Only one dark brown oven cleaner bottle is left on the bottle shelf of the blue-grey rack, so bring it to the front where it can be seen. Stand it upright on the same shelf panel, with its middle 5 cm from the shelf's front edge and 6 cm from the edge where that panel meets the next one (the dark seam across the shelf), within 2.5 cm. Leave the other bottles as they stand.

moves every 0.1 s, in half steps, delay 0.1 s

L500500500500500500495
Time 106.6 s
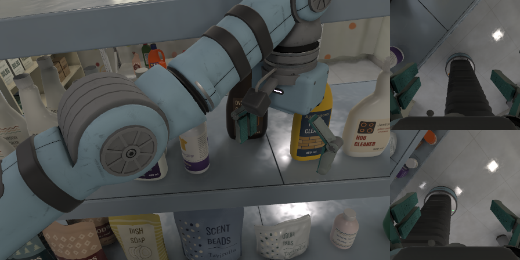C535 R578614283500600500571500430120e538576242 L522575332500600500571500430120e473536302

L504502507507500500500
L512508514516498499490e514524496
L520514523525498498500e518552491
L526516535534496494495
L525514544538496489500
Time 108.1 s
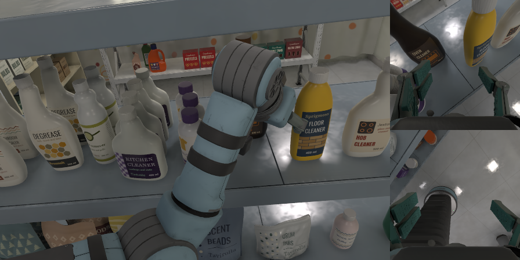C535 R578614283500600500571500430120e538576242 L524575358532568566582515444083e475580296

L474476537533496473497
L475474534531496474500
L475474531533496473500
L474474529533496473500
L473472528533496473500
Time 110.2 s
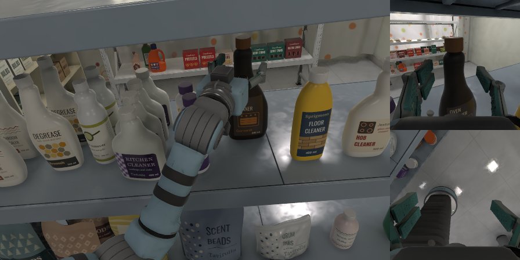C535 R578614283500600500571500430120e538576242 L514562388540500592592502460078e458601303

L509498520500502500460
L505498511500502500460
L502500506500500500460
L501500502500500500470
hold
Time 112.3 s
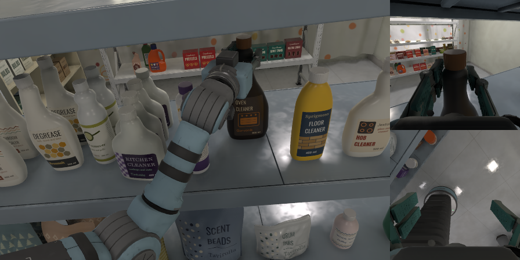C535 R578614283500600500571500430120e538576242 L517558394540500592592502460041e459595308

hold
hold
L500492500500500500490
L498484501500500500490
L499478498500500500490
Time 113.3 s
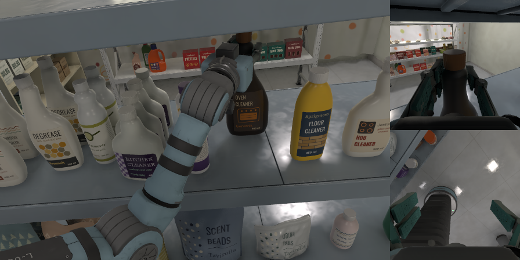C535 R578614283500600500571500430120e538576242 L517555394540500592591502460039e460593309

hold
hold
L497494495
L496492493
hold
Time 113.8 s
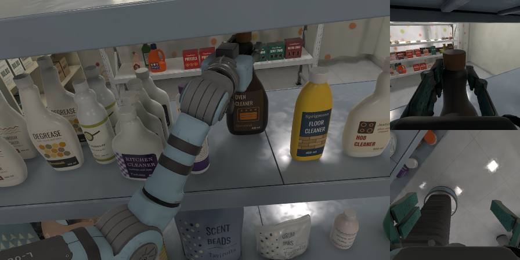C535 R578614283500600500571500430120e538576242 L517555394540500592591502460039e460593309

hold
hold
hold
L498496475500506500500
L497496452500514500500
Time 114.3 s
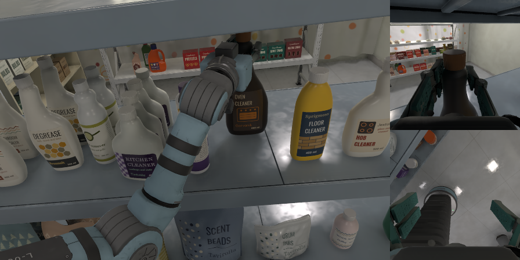C535 R578614283500600500571500430120e538576242 L516554394541500591591503459039e460593309

L497496427501522497500
L496494411501526497500
L496494404502530499500
L494494405502530499500
L496498416502528499500
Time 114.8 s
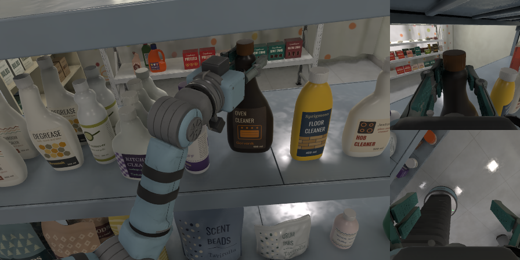C535 R578614283500600500571500430120e538576242 L515554374559500581581502441039e458602302

L498500429500524500500
L499508452500518500500
L499512474502510499500
L501514490
L499510496
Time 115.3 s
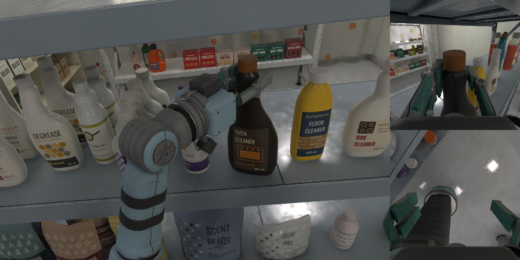C535 R578614283500600500571500430120e538576242 L515556361570500571571502430039e455608296

hold
L498498497
hold
hold
L499500498500500500539
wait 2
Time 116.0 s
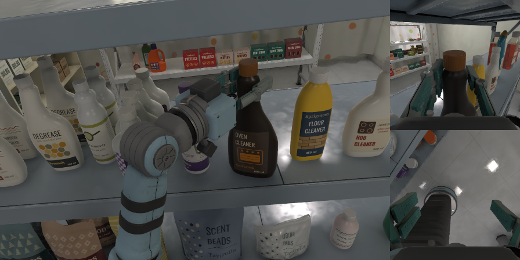C535 R578614283500600500571500430120e538576242 L515558361570500571571502430043e454609296

hold
hold
hold
L491500489
L474500472
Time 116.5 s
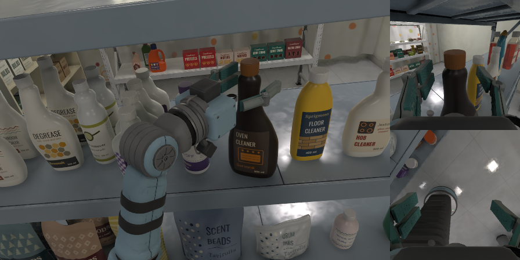C535 R578614283500600500571500430120e538576242 L515558361570500571571502430078e454609296

L452498450501502497500
L434498434502504496500
L432498430
L443498444502502499500
L464500464
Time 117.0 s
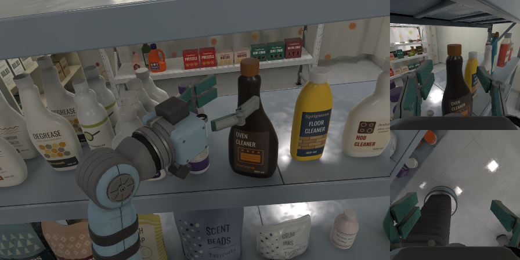C535 R578614283500600500571500430120e538576242 L502558348571498570570502429078e451615289

L484502484
hold
L501500502
hold
hold
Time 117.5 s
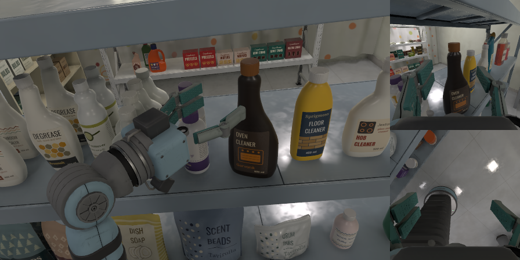C535 R578614283500600500571500430120e538576242 L498558343572497570570502428078e450617286

hold
hold
hold
hold
hold
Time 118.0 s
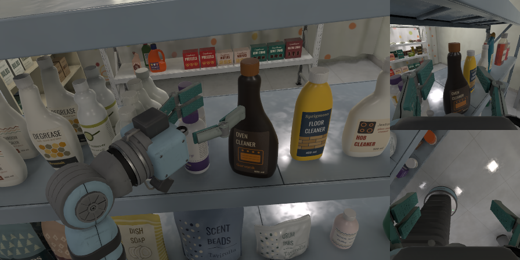C535 R578614283500600500571500430120e538576242 L497558343572497570570502428078e450617286

hold
hold
hold
hold
hold
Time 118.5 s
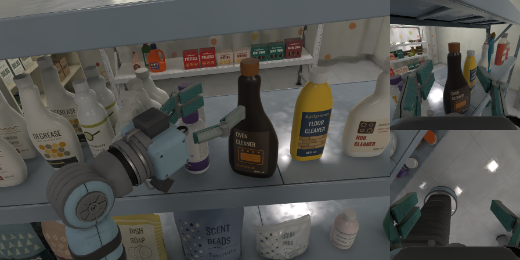C535 R578614283500600500571500430120e538576242 L497558343572497570570502428078e450617286

done
